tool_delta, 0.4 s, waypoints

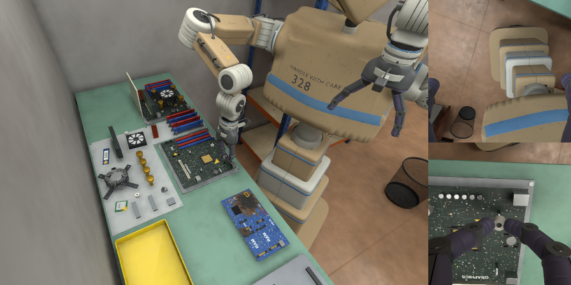R 61 663 597, 0 100 0, 47 0 -88, 8, tips 0 -13 146, 0 12 146. L 366 367 460, 0 100 0, -78 0 63, 126, tips 0 75 146, 0 -74 147. Base. Camera 719, 2 71 71, 100 -3 0

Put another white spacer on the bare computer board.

R499498511500500499492t500508497i500488495 L500500500500500500500 B500500500
